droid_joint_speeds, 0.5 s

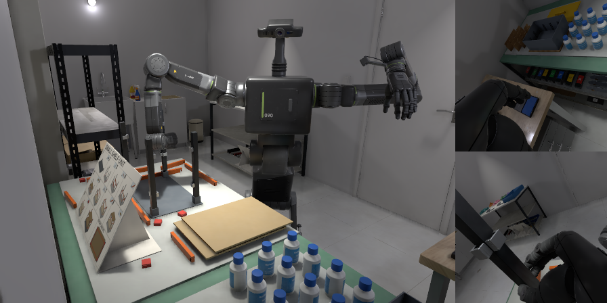R joints -37 122 -32 113 -62 90 80, -3 -535 209, -75 -56 -35, -61 79 3, 15, tips 15 30 124, 23 61 125, 7 60 125, -10 41 57, -21 39 54. L joints 92 95 -51 131 95 -92 37, 297 369 407, 0 0 -100, -100 0 0, 96, tips 15 12 123, 21 -106 124, 4 -106 125, -13 -107 122, -28 -104 102. Torso joints 387. Base. Camera 1389 -108 598, -95 -8 -30, -8 100 0

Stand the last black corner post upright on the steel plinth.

[-0.09, -0.05, 0.07, -0.02, -0.04, 0.00, 0.06, 1.00, 0.000, 0.000, 0.000, 0.000, 0.000, 0.000, 0.000, 0.000, 0.000, 0.000, 0.000, 0.000, 0.000, 0.000, 0.000, 0.00, 0.00, 0.00, 0.00, 0.00, 0.00, 0.00, 0.00, 0.000, 0.000, 0.000, 0.000, 0.000, 0.000, 0.000, 0.000, 0.000, 0.000, 0.000, 0.000, 0.000, 0.000, 0.000, 0.000, 0.000, 0.000, 0.000]
